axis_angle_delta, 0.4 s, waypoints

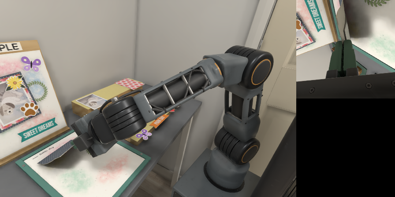R 358 436 95, 72 19 -67, -65 -17 -74, 1. Base. Camera 6 596 416, 57 -69 -45, -74 -66 8

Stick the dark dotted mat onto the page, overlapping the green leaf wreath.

position: -3.3 -0.8 -5.0; rotation: -0.29 0.96 -0.01 2.5; gripper: 0.0
